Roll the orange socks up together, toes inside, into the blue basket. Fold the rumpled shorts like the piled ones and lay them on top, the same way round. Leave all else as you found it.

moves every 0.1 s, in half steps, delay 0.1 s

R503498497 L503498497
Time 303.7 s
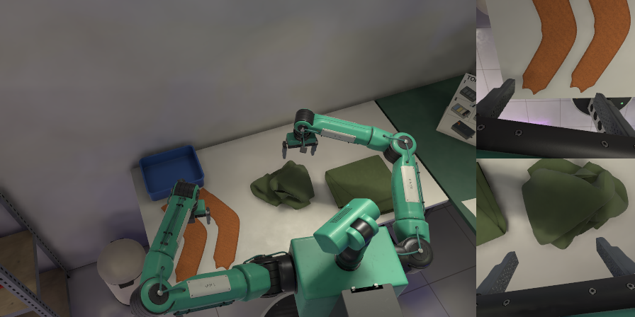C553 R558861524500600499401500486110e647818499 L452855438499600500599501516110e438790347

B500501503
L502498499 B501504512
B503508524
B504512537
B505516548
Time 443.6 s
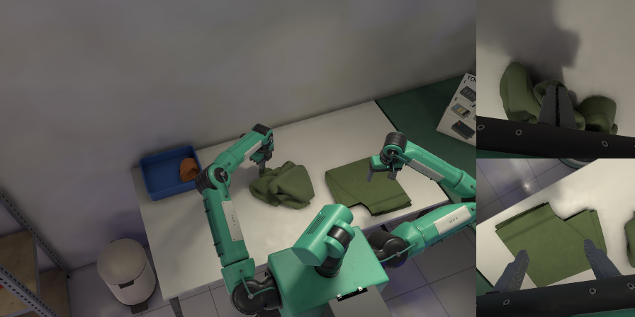C553 R634853488500600500400500494077e711830449 L519889530504600496562501578002e473805454

L485442489504482505500
L486444483503482503500
L486444480503482503500
L486446478503482503500
L489456481503486503500
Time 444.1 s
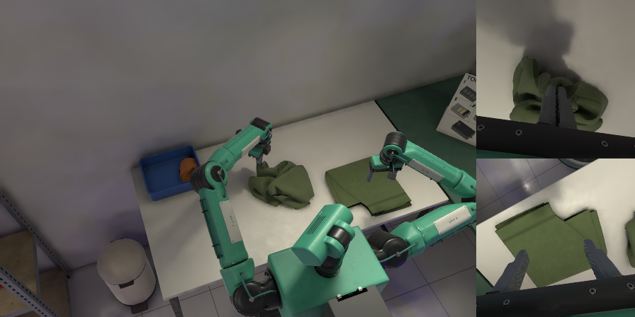C553 R634853488500600500400500494077e711830449 L516874526501600500548500588002e470794448

L491470484501490502500
L494484490
L498494494
hold
hold
hold
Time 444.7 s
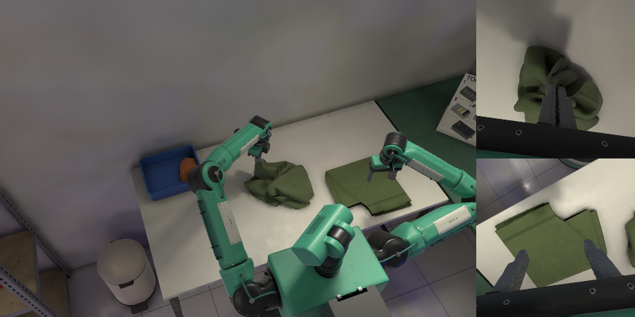C553 R634853488500600500400500494077e711830449 L515870524500600500545500590002e469791446

hold
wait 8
L502484496503494500500e510488497
L505468493504486502500
L508448488507478502500
L510436484508474501500
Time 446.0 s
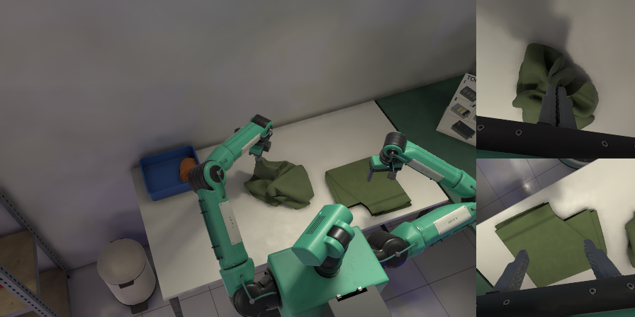C553 R634853488500600500400500494077e711830449 L516865523499600503536498593002e471786444

L506428482508472501500
L504428480508472501500
L504428480508472501500e514450467
L503426479510470502500e517450465
L503426476510470502500e515452461
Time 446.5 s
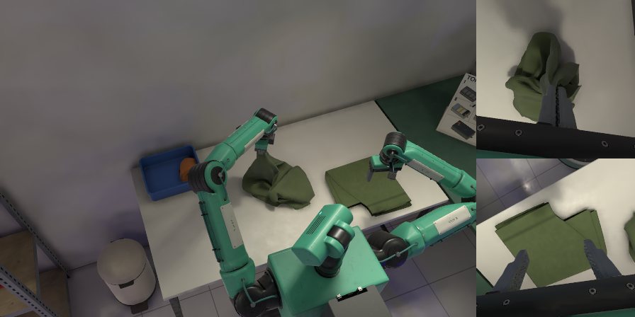C553 R634852488500600500400500494077e711830449 L518848520497600509514491599002e472776437

L502426475511472501500e510456460
L499424474514474498500e507456455
L495426473516474500500e505458451
L491424471516474500500e506458448
L490422469516474500500
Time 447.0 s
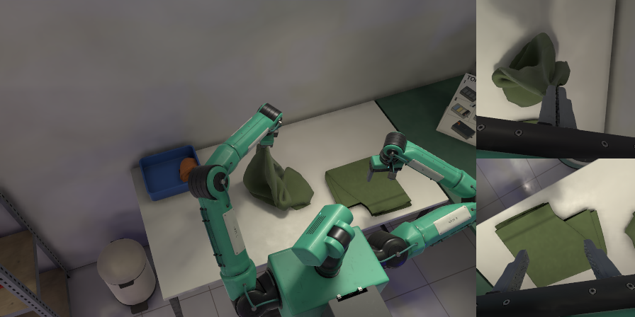C553 R634853488500600500400500494077e711830449 L518827513493597521487478597002e474761421

L487422466517474499500e488472452
L486426465514474498500e479480457
L485436470513480500500e478490468
L489454478510486499500e482496481
L495474488506492500500e488502495
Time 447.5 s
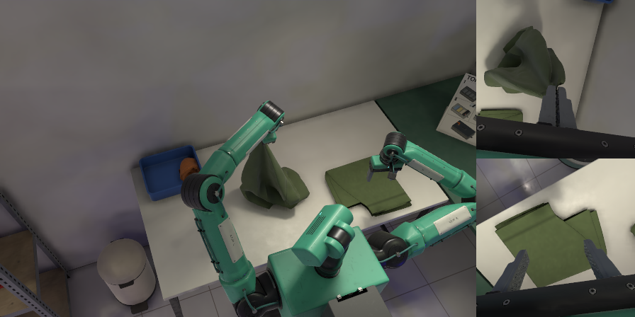C553 R634853488500600500400500494077e711830449 L515811505488594531469467589002e470756410

Le497502503
hold
hold
L499498496502500499500
hold
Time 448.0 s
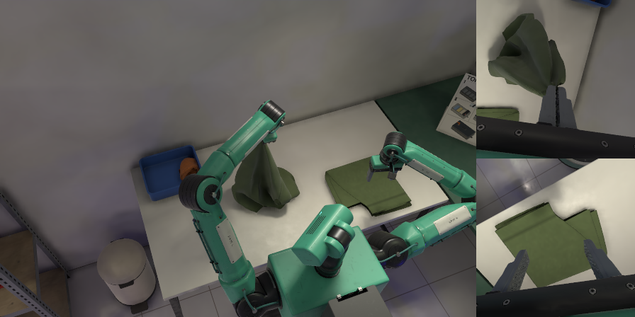C553 R634853488500600500400500494077e711830449 L515810505488594532468466588002e469756410

L497496497
R499494498 L497494497
R499486498e500488500 L499486496e503490503
R499478496e502478499 L499478496e503480503
R499470496e502470499 L499468496e501470504
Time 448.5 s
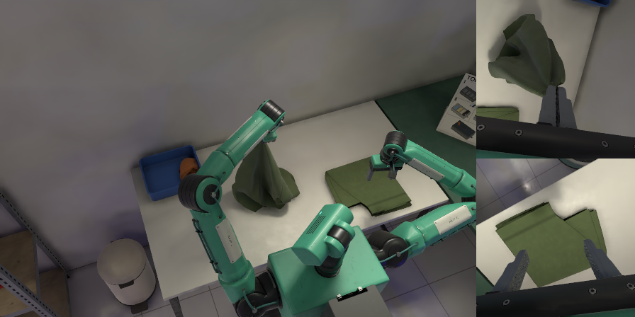C553 R634850488500600500400500494077e711828449 L515807505488594532468466588002e469754410

R499464496e500464500 L499462496e502466506
R499456498e498458501 L497454497e502462506
R499448498e498456504 L497448497e504460505
R497446497e498456504 L497446497e503458503
R497448497e498456501 L500448497e504458505
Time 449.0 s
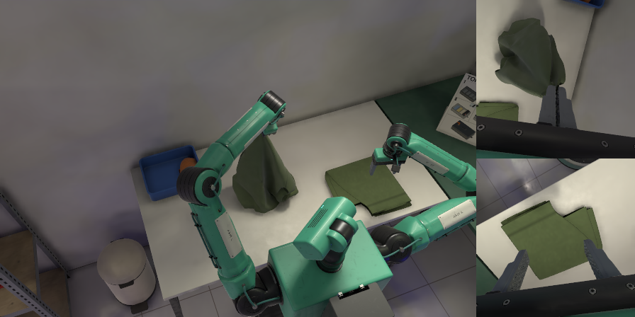C553 R634839488500600500400500494077e711817449 L515796505488594532468466588002e469743410

R500454497e500456500 L499454496e502460506
R500460497e502458499 L499460496e501460504
R497458497e500460500 L499458496e501460504
R497456497e498458501 L499454496e502460506
R497456497e500458500 L499454496e501460504
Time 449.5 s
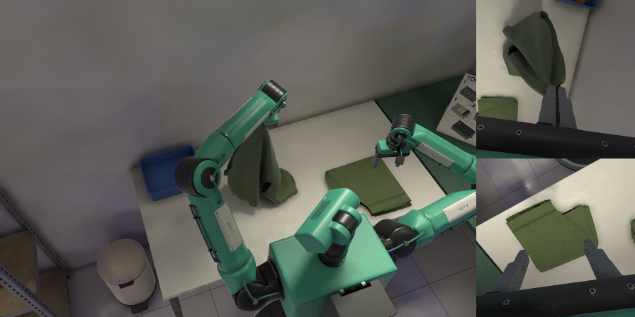C553 R634828488500600500400500494077e711806450 L515784505488594532468466588002e469732410

R500454497e500458500 L497454497e501460504
R499456496e500458500 L497456497e504460505
R499458496e500460500 L499458496e504460505
R497458497e500460500 L499458496e502460506
R499458498e500458500 L499456496e501460504
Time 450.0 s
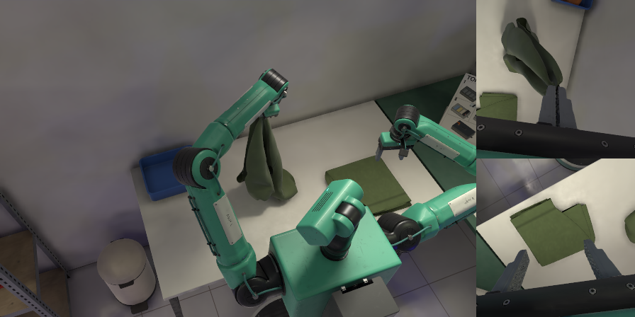C553 R634817488500600500400500494077e711795449 L515774505488594532468466588002e469722410

R499458498e500458500 L497456497e501460504
R499456496e500458500 L499454496e501460504
R499456496e500458500 L499454496e502460506
R497458497e500460500 L499458496e502460506
R497456497e498458501 L499456496e502460506
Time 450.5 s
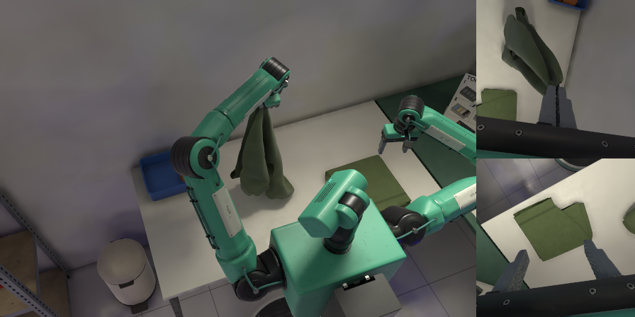C553 R634806488500600500400500494077e711784449 L515763505488594532468466588002e469711410

R499456496e500458500 L497456497e502460506
R499456496e500458500 L497454497e503460503
R499460496e500460500 L499458496e501460504
R497456497e498458501 L499456496e501458504
R499454498e498456501 L499454496e501458504
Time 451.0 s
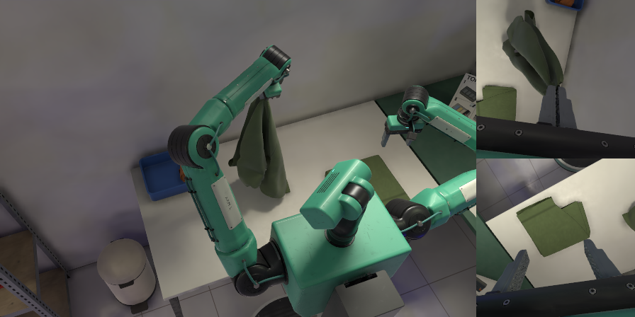C553 R634795488500600500400500494077e711773449 L515752505488594532468466588002e469700410

R499452498e498456501 L499452496e503458503
R499456496e500458500 L499454496e501460504
R499454496e500456500 L499454496e502460506
R499456496e500458500 L496456495e501460504
R497458497e498458501 L499456496e503460503
